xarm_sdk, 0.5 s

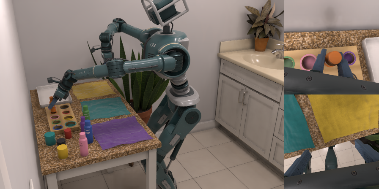R 365 -176 160, 0 0 -100, 11 -99 0, 110. L 701 96 71, 61 -6 -79, -10 -100 -1, 27. Base. Camera 478 1645 785, -17 -90 -40, -98 19 -1
right.set_servo_cartesian([364.6, -175.7, 159.6, 180.0, 0.0, 6.3])
right.set_gripper_position(850)
left.set_servo_cartesian([700.7, 95.8, 71.4, -179.5, -37.8, -6.0])
left.set_gripper_position(210)
base.move(0.0, 0.0, 0.0)

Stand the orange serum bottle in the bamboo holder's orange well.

right.set_servo_cartesian([364.6, -175.7, 159.7, 180.0, -0.1, 6.3])
left.set_servo_cartesian([701.0, 94.1, 66.8, -179.5, -37.9, -6.0])
left.set_gripper_position(186)
base.move(-0.2, 0.2, 0.0)
